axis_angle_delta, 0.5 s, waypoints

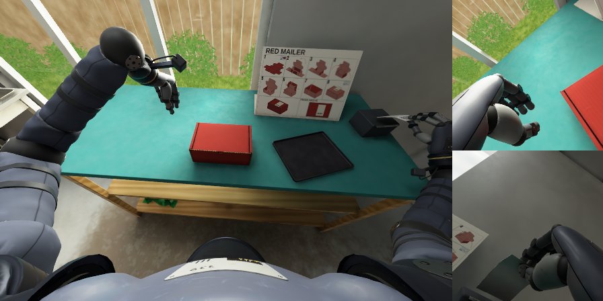R 548 -684 946, 98 9 -18, 17 2 98, 0, tips 15 42 123, 21 54 125, 4 55 125, -12 51 121, -28 52 109. L 552 180 1000, -7 1 -100, -99 8 7, 19, tips 15 -30 125, 21 -64 125, 4 -64 125, -13 -65 122, -27 -67 109. Base. Head 0 53. Camera 125 0 1319, 60 0 -80, 0 -100 0

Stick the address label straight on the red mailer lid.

right position: -2.4 -0.1 2.7; rotation: 0.12 -0.99 -0.01 5.9; thumb: 0.1 0.6 -0.2; index: -0.1 -0.5 -0.2; middle: 0.0 -0.2 -0.1; ring: 0.0 -0.1 -0.1; little: 0.0 0.0 0.0
left position: 0.0 0.0 0.0; gripper: 2.0; thumb: 0.0 0.1 0.0; index: 0.0 0.0 0.0; middle: 0.0 0.0 0.0; ring: 0.0 0.0 0.0; little: 0.0 0.0 0.0
base: 0.0 0.0 0.0
